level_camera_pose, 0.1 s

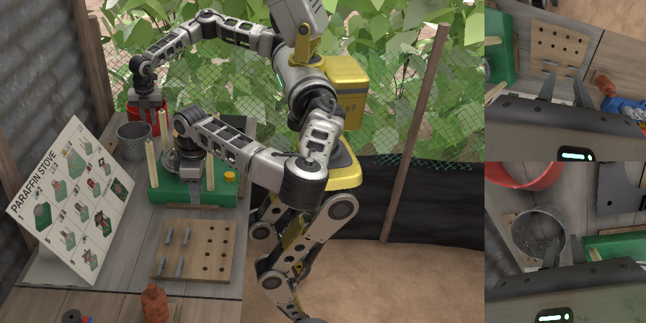R -322 828 1321, 0 100 0, 100 0 3, 21. L -109 721 818, 0 100 0, -5 0 -100, 34. Base. Camera 947, 0 60 80, 100 0 0
R419707580500600500600500503021 L473680455500600500495500400034 B500500500

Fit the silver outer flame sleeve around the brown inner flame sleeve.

R420711580500600500600500503021
